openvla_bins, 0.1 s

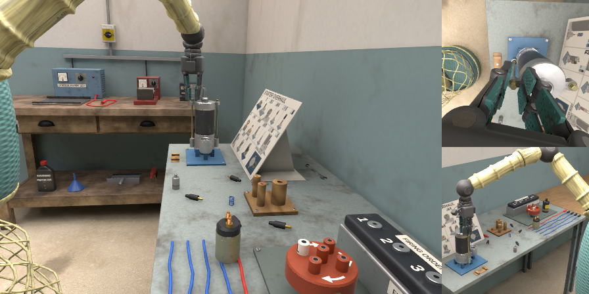R -110 -203 1178, -3 96 29, 99 6 -12, 21. Base. Camera 392, 3 -96 -29

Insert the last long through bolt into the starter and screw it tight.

126 128 128 129 90 117 68 128 128 128
